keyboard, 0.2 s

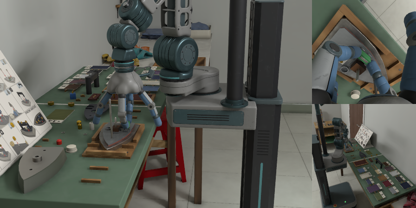R -99 433 1185, 0 100 0, -15 0 -99, 21, tips 0 -20 157, 97 0 156, 0 20 157, -98 0 155. Base. Camera 493, -1 31 95, 100 2 0

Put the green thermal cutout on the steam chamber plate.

> a1 f3 x15
